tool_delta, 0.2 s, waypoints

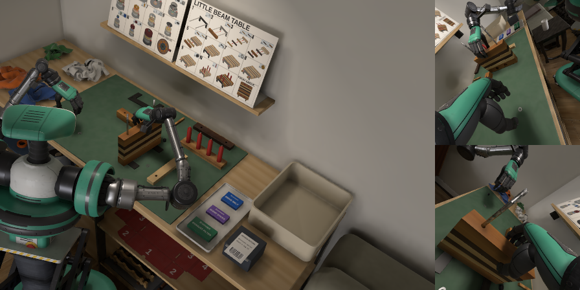R -153 1256 1444, -5 97 25, -78 -20 59, 52, tips 15 13 124, 21 80 126, 4 80 125, -13 81 121, -28 83 110. L -480 1262 1509, 0 100 0, -97 0 26, 52, tips 15 -13 124, 21 -80 126, 4 -80 125, -12 -81 122, -28 -83 110. Base. Camera 2232, 9 67 74, 99 -14 0

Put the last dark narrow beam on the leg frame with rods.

R497504480500500500501t500500500i500499500m500500500r500500500l500500500 L500500500t500501500i500500500r500500500l500500500 B500500500
